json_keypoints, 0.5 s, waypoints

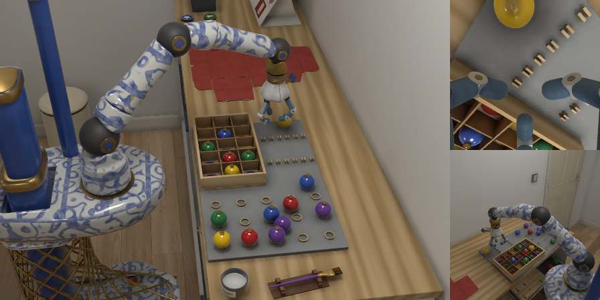R 589 179 93, -2 0 -100, 19 -98 0, 38, tips 0 -27 132, 23 14 133, -23 13 132. Base. Camera 254 -1313 1191, 9 77 -63, 99 -12 0
{"arm": {"points": [591.1, 179.3, 213.4, 583.7, 207.3, 93.4, 594.6, 150.3, 93.5], "thumb": [0.0, -27.2, 132.4], "index": [23.4, 13.7, 132.7], "middle": [-23.1, 13.1, 132.4]}, "base": [0.0, 0.0, 0.000]}

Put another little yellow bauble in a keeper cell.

{"arm": {"points": [645.1, 242.9, 204.7, 638.3, 271.6, 84.8, 650.0, 214.8, 84.6], "thumb": [0.0, -27.1, 132.4], "index": [23.2, 13.7, 132.6], "middle": [-23.5, 12.9, 132.4]}, "base": [-0.1, 0.0, 0.000]}
